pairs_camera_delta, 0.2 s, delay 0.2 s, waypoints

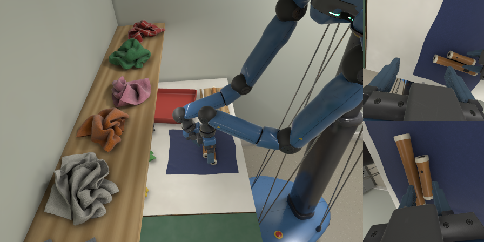R 109 112 1390, 51 63 58, -86 37 35, 35. L 120 140 1200, 8 73 68, -16 -66 73, 94. Base. Camera 1855, -8 -73 -68

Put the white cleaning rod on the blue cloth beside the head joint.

R: position x=+5 y=-38 z=+20 rotation rx=+0.0 ry=-3.5 rz=+3.9 grip=-3 | L: position x=+0 y=+0 z=+0
